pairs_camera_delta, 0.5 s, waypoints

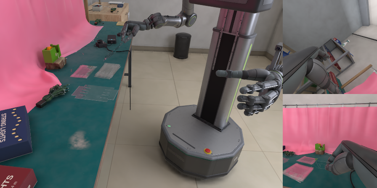R -103 -325 1212, -50 86 -10, -86 -51 -11, 0, tips 18 46 149, 20 62 150, 8 53 77, -12 51 68, -26 49 62. L 234 -30 528, -100 -2 -7, -6 -43 90, 114, tips 18 13 147, 25 -124 148, 5 -124 149, -15 -125 145, -33 -123 122. Camera 1232, 3 -85 -52

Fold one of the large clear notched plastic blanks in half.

R: position x=-43 y=-34 z=-32 rotation rx=+0.2 ry=+7.0 rz=-16.9 grip=+1 thumb thumb_x=+0 thumb_y=+9 thumb_z=-3 index index_x=+1 index_y=-10 index_z=-3 middle middle_x=+0 middle_y=+0 middle_z=+0 ring ring_x=+1 ring_y=+0 ring_z=+0 little little_x=+1 little_y=+0 little_z=+0 | L: position x=+0 y=+0 z=+0 rotation rx=-0.1 ry=+0.0 rz=-0.1
